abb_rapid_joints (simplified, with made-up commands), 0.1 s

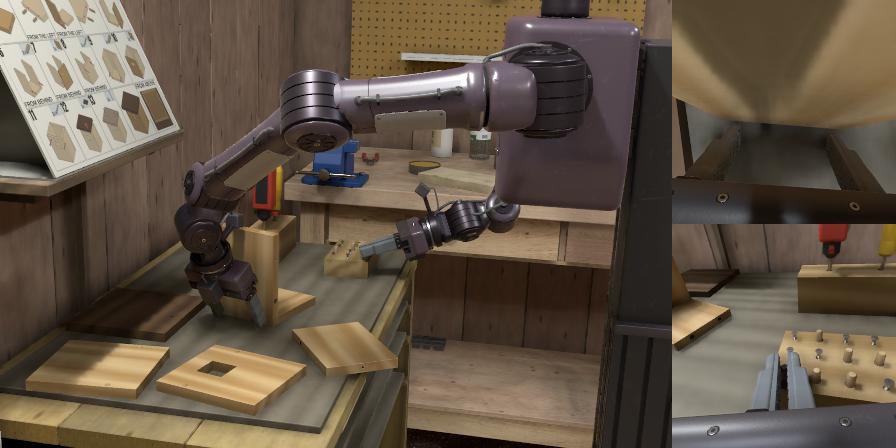R joints 8 80 -85 116 57 -6 -126, 400 -297 68, 92 23 -31, 24 -97 1, 6. L joints 86 13 -126 58 -36 39 42, 563 23 29, -16 -47 -87, -95 31 0, 80. Torso joints 779. Base. Camera 81 1446 595, 21 -94 -26, -98 -22 2
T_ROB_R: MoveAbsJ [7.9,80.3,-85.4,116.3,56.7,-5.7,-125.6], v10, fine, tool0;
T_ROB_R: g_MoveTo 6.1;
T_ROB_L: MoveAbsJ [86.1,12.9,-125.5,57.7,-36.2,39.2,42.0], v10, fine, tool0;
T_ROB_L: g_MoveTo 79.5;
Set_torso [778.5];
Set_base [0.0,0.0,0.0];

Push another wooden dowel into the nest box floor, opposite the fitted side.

T_ROB_R: MoveAbsJ [8.0,81.5,-85.2,117.7,56.5,-6.0,-125.6], v60, fine, tool0;
T_ROB_R: g_MoveTo 0.4;
Set_base [0.0,0.1,0.0];
